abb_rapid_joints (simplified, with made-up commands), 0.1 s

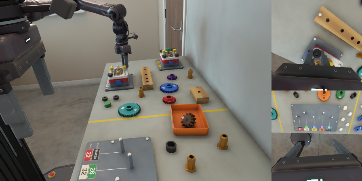R joints 14 136 -10 117 -74 43 113, 340 -437 314, 0 0 -100, 0 -100 0, 110. L joints 99 48 -111 88 -75 7 149, 525 291 85, 0 0 -100, 34 -94 0, 26. Torso joints 771. Base. Camera 483 -712 470, 8 87 -49, 99 -14 -9
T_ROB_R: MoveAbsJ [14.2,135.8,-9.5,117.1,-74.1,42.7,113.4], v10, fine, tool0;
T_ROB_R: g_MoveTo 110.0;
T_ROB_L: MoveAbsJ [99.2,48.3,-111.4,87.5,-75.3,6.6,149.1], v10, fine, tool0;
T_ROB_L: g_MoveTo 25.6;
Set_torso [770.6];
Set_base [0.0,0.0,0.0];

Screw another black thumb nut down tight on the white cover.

T_ROB_R: MoveAbsJ [14.3,135.9,-9.5,117.1,-74.1,42.8,113.4], v10, fine, tool0;
T_ROB_L: MoveAbsJ [100.1,48.0,-112.8,87.7,-74.7,7.3,142.2], v60, fine, tool0;
T_ROB_L: g_MoveTo 16.6;
Set_base [0.0,-0.1,0.0];
